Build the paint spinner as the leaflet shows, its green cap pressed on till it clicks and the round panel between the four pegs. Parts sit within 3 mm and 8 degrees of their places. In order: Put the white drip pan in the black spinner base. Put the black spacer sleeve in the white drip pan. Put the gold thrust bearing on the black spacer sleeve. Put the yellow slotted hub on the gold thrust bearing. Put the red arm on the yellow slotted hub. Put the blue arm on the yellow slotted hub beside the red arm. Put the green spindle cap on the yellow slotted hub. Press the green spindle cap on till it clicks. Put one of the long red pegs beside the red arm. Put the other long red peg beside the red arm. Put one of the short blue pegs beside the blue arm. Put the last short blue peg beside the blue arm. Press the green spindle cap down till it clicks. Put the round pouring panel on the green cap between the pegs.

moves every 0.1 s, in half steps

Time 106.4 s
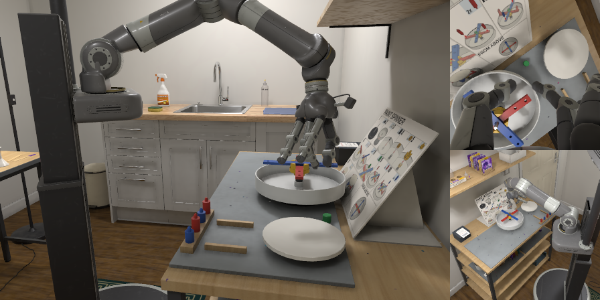C515 R562565462504596474423486438028t500471676i530624658m500523677r470621660e488455538

R503510474495514497500i500501499r500505496
R503514474496514495500
R502516476494516494500
R502522476493514496500
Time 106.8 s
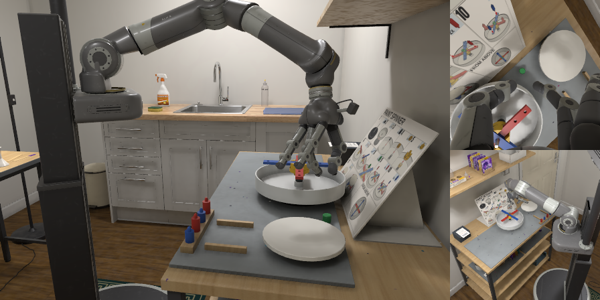C515 R563568456503595470416486448032t500471676i530623658m500526678r470625657e491461537

R503526479495512497500i500502498
R499532481497512496500
R500536484497510496500
R499536490497506498500
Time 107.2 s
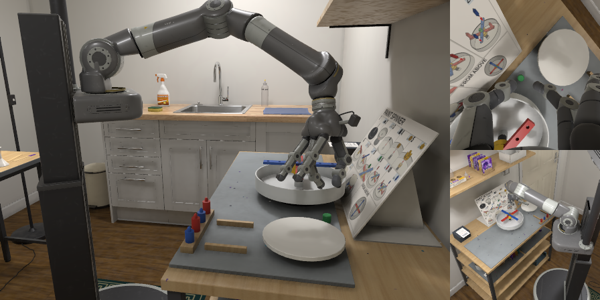C515 R564576451502595468411487456032t500471676i530623659m500526678r470625657e493468535

R498538495497504498500
R498538499
R497540501
R497536498
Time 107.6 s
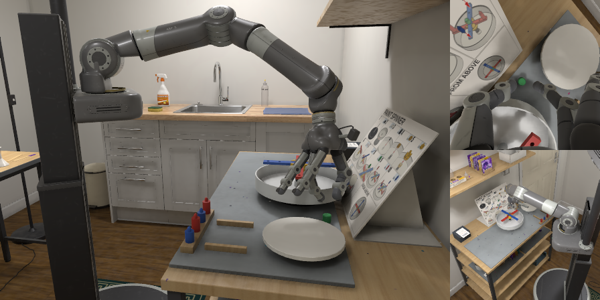C515 R564584451502594467411487457032t500471676i530623659m500526678r470625657e495474535

R496534500
R496528503
R496522503
R496514503
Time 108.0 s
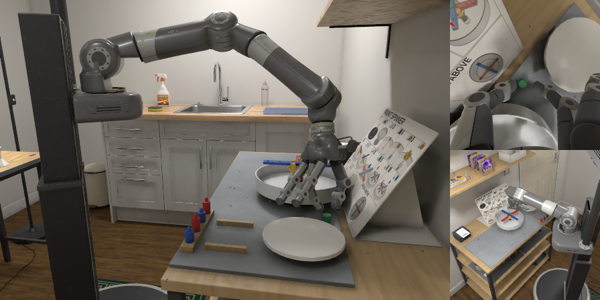C515 R564590450502594466411487457032t500471676i530623659m500526678r470625657e496478534

R497508501
R497504501
hold
hold
R495506504500502500500
